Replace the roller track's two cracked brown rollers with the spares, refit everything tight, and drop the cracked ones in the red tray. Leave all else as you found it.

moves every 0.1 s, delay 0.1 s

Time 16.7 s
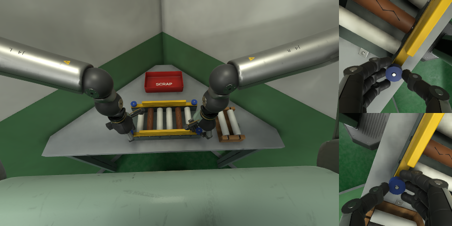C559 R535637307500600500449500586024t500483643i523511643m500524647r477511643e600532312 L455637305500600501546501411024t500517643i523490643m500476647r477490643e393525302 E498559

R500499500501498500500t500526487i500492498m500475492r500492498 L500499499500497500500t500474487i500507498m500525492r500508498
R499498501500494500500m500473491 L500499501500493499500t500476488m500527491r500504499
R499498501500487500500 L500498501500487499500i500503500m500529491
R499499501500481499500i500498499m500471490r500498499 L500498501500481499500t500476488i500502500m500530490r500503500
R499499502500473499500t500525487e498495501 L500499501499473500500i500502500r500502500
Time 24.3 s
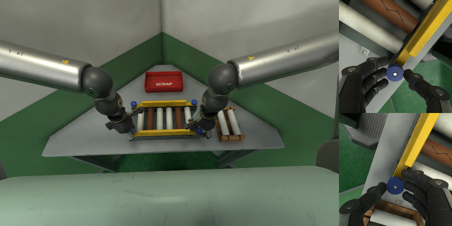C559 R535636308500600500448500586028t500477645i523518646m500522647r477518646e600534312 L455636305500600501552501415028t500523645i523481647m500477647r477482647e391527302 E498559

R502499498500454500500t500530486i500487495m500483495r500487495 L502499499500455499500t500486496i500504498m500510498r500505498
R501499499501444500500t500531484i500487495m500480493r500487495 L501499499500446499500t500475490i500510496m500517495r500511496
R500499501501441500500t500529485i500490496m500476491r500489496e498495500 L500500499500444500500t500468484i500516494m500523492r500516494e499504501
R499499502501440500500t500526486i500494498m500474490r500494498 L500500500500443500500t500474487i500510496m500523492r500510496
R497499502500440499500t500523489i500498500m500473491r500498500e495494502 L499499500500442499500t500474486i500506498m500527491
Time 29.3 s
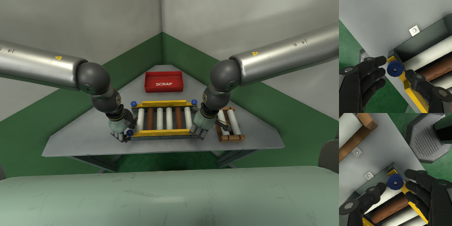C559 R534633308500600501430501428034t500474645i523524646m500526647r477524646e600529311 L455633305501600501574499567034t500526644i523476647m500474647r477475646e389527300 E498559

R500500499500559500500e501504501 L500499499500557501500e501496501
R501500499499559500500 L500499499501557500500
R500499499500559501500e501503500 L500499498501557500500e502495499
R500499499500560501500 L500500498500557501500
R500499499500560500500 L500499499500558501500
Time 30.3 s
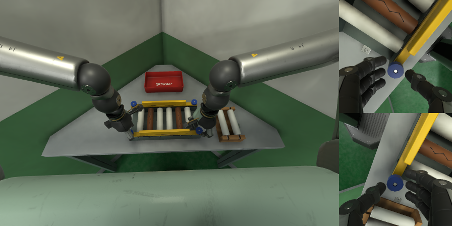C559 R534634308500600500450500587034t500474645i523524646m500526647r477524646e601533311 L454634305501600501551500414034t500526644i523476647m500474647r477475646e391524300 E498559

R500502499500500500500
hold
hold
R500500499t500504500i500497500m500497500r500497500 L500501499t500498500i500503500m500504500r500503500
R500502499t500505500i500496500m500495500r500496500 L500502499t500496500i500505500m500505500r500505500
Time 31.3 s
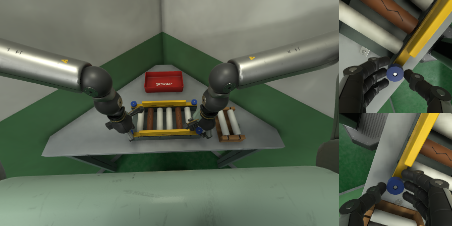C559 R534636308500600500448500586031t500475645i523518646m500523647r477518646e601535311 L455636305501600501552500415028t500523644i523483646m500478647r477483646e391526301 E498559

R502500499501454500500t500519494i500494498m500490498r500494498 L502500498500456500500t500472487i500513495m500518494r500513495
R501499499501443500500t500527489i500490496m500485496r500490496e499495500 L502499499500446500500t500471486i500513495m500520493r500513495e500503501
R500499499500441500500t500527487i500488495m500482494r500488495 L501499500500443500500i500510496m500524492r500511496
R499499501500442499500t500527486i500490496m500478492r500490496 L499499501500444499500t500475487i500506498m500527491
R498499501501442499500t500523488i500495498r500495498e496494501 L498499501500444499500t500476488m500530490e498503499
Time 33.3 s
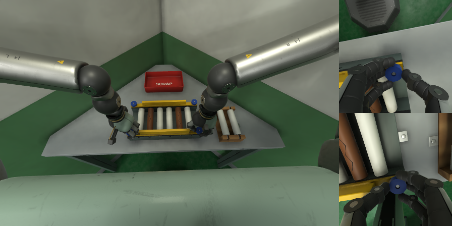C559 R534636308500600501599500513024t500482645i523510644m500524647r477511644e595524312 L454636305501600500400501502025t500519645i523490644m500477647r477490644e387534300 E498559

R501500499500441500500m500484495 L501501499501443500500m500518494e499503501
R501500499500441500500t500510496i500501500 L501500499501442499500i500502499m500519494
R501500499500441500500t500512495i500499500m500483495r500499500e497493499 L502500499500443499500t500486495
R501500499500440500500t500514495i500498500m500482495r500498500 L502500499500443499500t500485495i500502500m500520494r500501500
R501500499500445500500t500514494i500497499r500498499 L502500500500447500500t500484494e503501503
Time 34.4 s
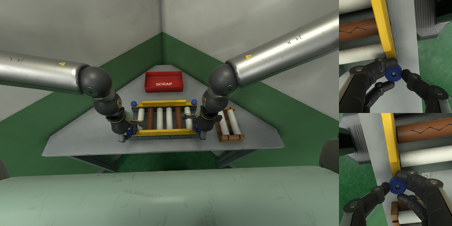C559 R534636308501600500503500600024t500482645i523509644m500524647r477509644e593520312 L454636305501600501478501403025t500519644i523493643m500477647r477492644e387537301 E498559

R499489502500504501500t500500499i500500499m500501500 L501490502500505500500t500500499i500501500m500499500
R499489502501523501500t500500499i500501499r500501500 L501489502500524500500t500500499i500499500
R500493501500545500500m500502500e503499498 L501493501501545500500t500500499m500498500r500499500e501492499
R501498499499555500500t500497500i500506501m500503500r500506501e501502500 L500498499500554501500t500503500i500494501m500497500r500494501e502494500
R500499499500555500500t500493500i500512502m500505499r500512501 L500499499500555501500t500507501i500486502m500495499r500487502
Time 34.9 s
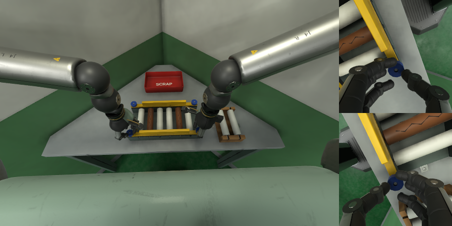C559 R534632308500600500546500589026t500481644i523510643m500525647r477510644e595519310 L455632305501600501438501422027t500520644i523492643m500475647r477491644e387533300 E498559

R500499499500556500500t500493501i500513503r500513502 L500499499500557500500i500485502m500496499r500486502
R500500499500556500500i500510502m500502499r500510501 L500499499500557500500i500488502m500499500r500489502e502496500
R500500498500556500500i500506501m500499500r500506501 L500499499501556501500m500501500
R500499498500556500500t500498500m500497500e502504501 L501500499501556501500m500503500
R501499499500556500500m500497500 L501500498500556500500r500498500
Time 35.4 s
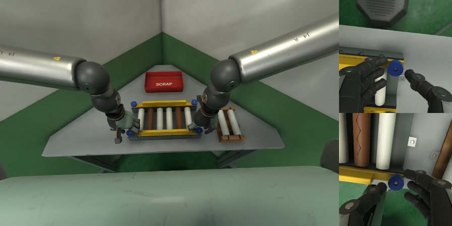C559 R534633308500600500600500505036t500475645i523524646m500528646r477524646e597522311 L454633305500600501401500515036t500526645i523476646m500473647r477476646e388532300 E498559

R500499500500556501500e502503499 L500499499500556500500i500499500e502496499
R500500499500556501500 L500499499500556501500
R500500499500555500500m500499500 L500499499500555501500
R500500499500556500500 L501499499500556500500
R500499499500557500500e501503501 L500500499500556500500e501496500
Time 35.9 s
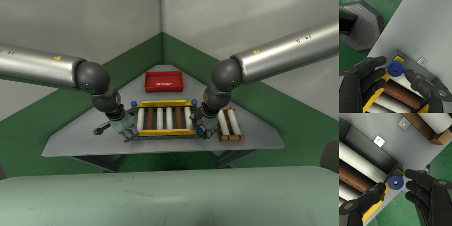C559 R534632308500600501555500416035t500474645i523524646m500526646r477524646e598525311 L454632305500600501463500593034t500526645i523475646m500474647r477475646e388530300 E498559

R500499499500556500500 L500500499500556500500
R500499499500555500500 L500499499501556500500
R500500499500556501500e502504500 L500499499501556501500e503496501
R500500499500557501500 L500499499501556501500
R501499499499556500500 L501499499500556500500
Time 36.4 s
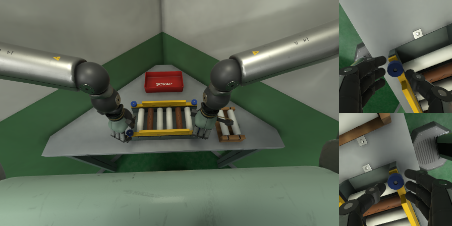C559 R534633308500600501464501407034t500473645i523524646m500525646r477524646e599526311 L455632305501600501554499584034t500526645i523475646m500474647r477475646e389529300 E498559

R500499499499555500500e501504500 L500500499500555500500e501497500
R500499499500555500500 L500500499500555501500
R500500499500555500500 L500499499500556501500
R500500499500556501500e502504500 L500499499500557500500e500496499
R500499499500556501500 L500499499500556500500
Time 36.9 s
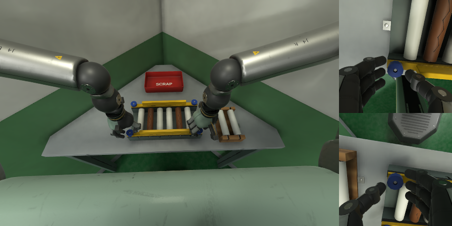C559 R534633308500600500400500494034t500473645i523524646m500525646r477524646e600529311 L455632305500600501599500485034t500526645i523475646m500474647r477475646e389526300 E498559

R500499498500556500500 L500499498501556500500
R500499499500556500500e501504501 L500499498501556500500e501496499
R500499499500556500500 L500499499500555500500
R500500499500552501500 L500500500500551501500
R501505499500533501500e502505500 L500505499500533501500
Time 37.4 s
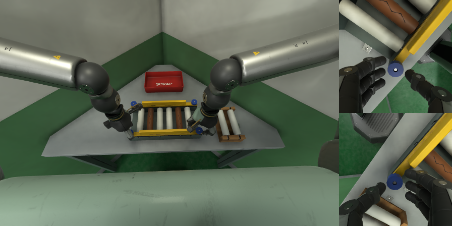C559 R534632308500600501445500584034t500473645i523524646m500525646r477524646e601532311 L454632305501600501537500407034t500526645i523475646m500474647r477475646e390525300 E498559

R501508499 L501508499500512500500
R500506499 L501506499
R499502499500500500500
hold
hold
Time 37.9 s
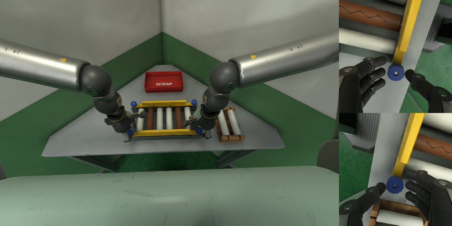C559 R534635308500600501462499593034t500473645i523524646m500525646r477524646e600533311 L455635305501600501518501402034t500526645i523475646m500474647r477475646e391526301 E498559

R500500498t500501500i500499500m500499500r500499500 L500500499t500498500i500501500m500502500r500501500
R500502499t500505500i500496500m500495500r500496500 L500502499t500495500i500504500m500505500r500504500
Lm500505500
R500500499t500502500i500496500m500495500r500496500 Lt500495500i500504500m500505500r500504500
Rt500499500i500496500m500501500r500496500 Lt500501500i500504500m500501500r500504500
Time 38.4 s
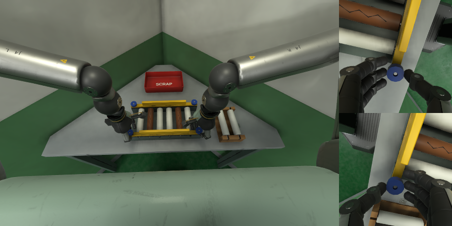C559 R534636308500600501462499593029t500475645i523521646m500522647r477521646e600533312 L455636305501600501518501402028t500523645i523478646m500478647r477478646e391527301 E498559

R501500499500496500500t500512496i500496499m500494498r500496499 L500500498500496500500t500494498i500502500m500504499r500502500
R501500499500477500500t500524490i500490497m500487496r500490497 L501500498500477500500t500482493i500507498m500511497r500508498
R501499499500456500500t500533483i500486494m500482493r500486494 L501499499500456500500t500470486i500513495m500517494r500513495e501501501
R500499500501447500500t500530485m500481493 L501499500500447500500t500470484i500514494m500520492r500514494
R499499501501445500500t500528486i500492497m500477492r500492497e495493501 L500499501500445500500t500473486i500510496m500522492r500510496
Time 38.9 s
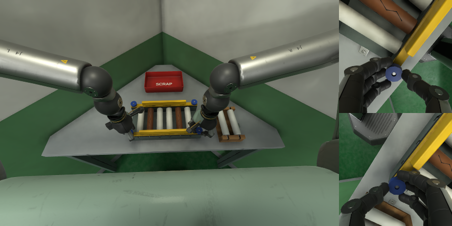C559 R535636308500600500420500560025t500482643i523507641m500525647r477507641e600533312 L455636305500600501566500425024t500517643i523491642m500476647r477491642e390528302 E498559

R498498502501443499500t500525488m500475492 L499499502500443499500t500478490i500503500m500524492r500503500
R497498502500444499500t500522490i500499501r500499501 L498499502500445499500t500483493i500499502m500520495r500499502
R496498501500444499500t500520491i500501502 L497499501500444500500t500486494i500496502m500518495r500496502e497502499
R496498500500444500500t500519492i500503502m500476493r500502501e497494500 L497499500500444500500t500488496i500495502m500516496
R497499500501443500500t500516493m500482495r500504501e495493500 L498499500500444499500t500491497i500494502m500514497r500495502
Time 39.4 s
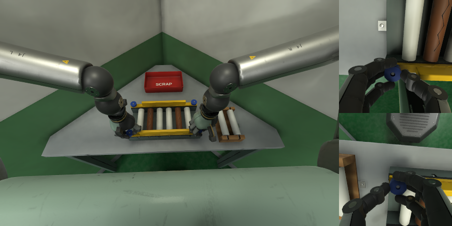C559 R535636308500600500404500471025t500482643i523505642m500525647r477505642e599531311 L455636305500600501599500510024t500517644i523492643m500475647r477493643e390529302 E498559

R497499499501443499500t500513495i500505501m500484496r500505502 L497499499500444499500t500494498i500495502m500513497r500495502
R496499498500443499500t500511496i500504501m500485496r500505502 L498499499500444499500t500495498i500496501m500512497r500495501
R497499498500444499500t500510496m500482495r500504502e495495502 L498500498500445500500t500496498i500497501r500495501e499503501
R498499498501444500500t500510496i500503501m500483495 L499500498500444500500i500497501r500496501
R498500498501444500500 L500499499500444499500t500492498i500499501m500513497r500499501
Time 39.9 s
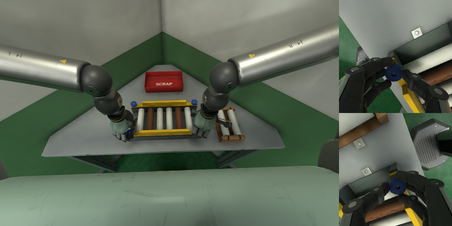C559 R534636309500600501488501401026t500482644i523510643m500525647r477511644e598527311 L455636305500600501532499595025t500520645i523486645m500477647r477485645e389532301 E498559

R499500498500444500500e495495501 L500499499500444499500t500487495i500502499m500514496r500502499e499503498
R499500498500445499500t500513496i500499500m500482495r500499500 L499500499500445500500t500484494i500504498m500516495r500504498
R499500498500444499500 L500500499500445500500t500486495r500503499
R500500497500443500500e496495500 L500500498500443499500e498504499
R500500497500445500500 L500500498500444499500t500488495
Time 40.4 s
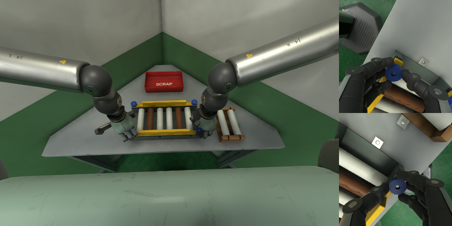C559 R534636309500600500580500441025t500482644i523510644m500525647r477510644e596524312 L454636305501600501433500575024t500519644i523489644m500477647r477488644e388534300 E498559

R501500498501444500500t500511496i500501501m500485496 L501499498500444500500t500488496
R501500498501444500500t500509497i500502501r500501500e498497500 L501499499500445500500t500489497i500499501m500515496
R501500498500444500500t500507498i500502501m500486497r500502501 L501500499500444500500t500490497r500499501
R502500498500445500500t500506498i500502501m500487497e497494499 L501500499500445499500e500502499
R502500499500444500500i500502501r500502501e501501499 L502500499500443499500t500491497i500499501m500512497r500499501
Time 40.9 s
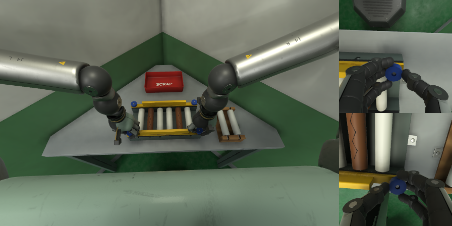C559 R534636308500600500595500530026t500481645i523511644m500525647r477511645e595523312 L454636305500600501400500490025t500519645i523488644m500477647r477488645e387536301 E498559

R501500499501444500500t500506498m500488497r500502500e504508500 L502499499500443500500t500492497i500498500m500511497r500498500
R501500499501444500500t500505498i500502500r500502500 L502500499500444500500t500494498i500498500r500498500
R502500500500444500500 L501500500500445500500t500495498m500510497
R501499500500448500500t500506498m500486496 L501499500500448499500t500493498m500512497e502493500
R500495499500467500500t500510497i500499500m500486496r500498500 L501495500500466499500t500489496i500501500m500513496r500501500
